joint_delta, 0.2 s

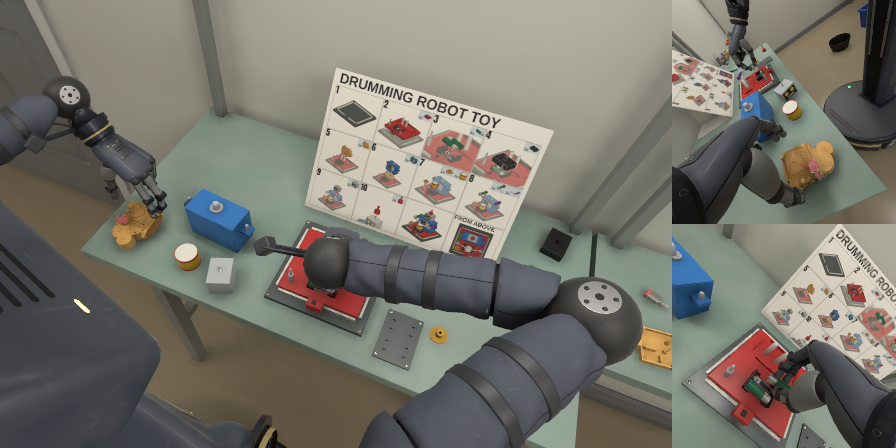R joints 100 45 -110 133 48 -76 95, 454 -128 878, 1 -1 -100, 100 4 0, 9, tips 15 35 124, 24 59 125, 6 59 125, -10 43 56, -22 42 51. L joints 65 57 -63 84 113 -90 -69, 490 292 873, -13 3 -99, 11 99 1, 83, tips 15 2 124, 23 -96 126, 7 -96 125, -10 -40 66, -21 -39 60. Torso joints 616. Base. Camera 36 -214 1591, 59 12 -80, 27 -96 5

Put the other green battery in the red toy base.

R479454509484500433590491t501511497i499494498m499495498r500500500l500500500 L500500500500500500501500t500500500i500500500m500500500r500500500l500500500 B500500500
